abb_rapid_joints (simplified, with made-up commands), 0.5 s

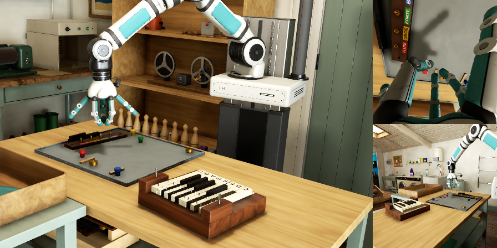R joints 34 43 85 1 55 -73, 560 -330 927, -4 4 -100, 78 62 -1, 20, tips 0 -18 147, 113 -37 129, 10 15 146, -11 15 146, -112 -36 129. Torso joints 703. Base. Camera 1815 628 1358, -86 -43 -26, -46 89 5
MoveAbsJ [33.6,43.4,85.1,0.5,54.7,-72.6], v10, fine, tool0;
g_MoveTo 20.1;
Set_thumb [0.0,-18.1,146.7];
Set_index [112.9,-36.7,129.0];
Set_middle [10.5,14.8,146.3];
Set_ring [-10.5,14.5,146.4];
Set_little [-112.5,-36.3,129.4];
Set_torso [703.3];
Set_base [0.0,0.0,0.0];

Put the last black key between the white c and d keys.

MoveAbsJ [43.5,49.9,76.1,-1.5,56.4,-110.3], v300, fine, tool0;
g_MoveTo 20.0;
Set_index [112.4,-36.7,129.5];
Set_middle [10.7,15.0,146.4];
Set_ring [-10.6,14.4,146.4];
Set_little [-112.1,-36.3,129.8];
Set_base [-0.1,-0.2,0.0];
